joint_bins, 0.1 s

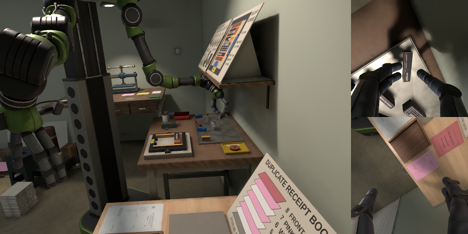R joints 42 64 22 -28 -115 -47, 529 -682 253, 0 0 -100, 100 0 0, 126, tips 0 -75 146, 12 74 147, -12 74 147. L joints 45 9 78 48 -59 112, 511 517 52, 23 -3 -97, 96 -12 23, 30, tips 0 24 145, 12 -23 147, -12 -23 147. Torso joints 728. Base. Camera 1013 -891 473, -50 82 -29, 86 50 -7

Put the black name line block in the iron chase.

128 128 128 128 128 128 255 128 128 128 128 128 128 128 128 128 124 132 124 116 127 136 60 128 128 128 128 128 128 128 128 128 128 128 128 128
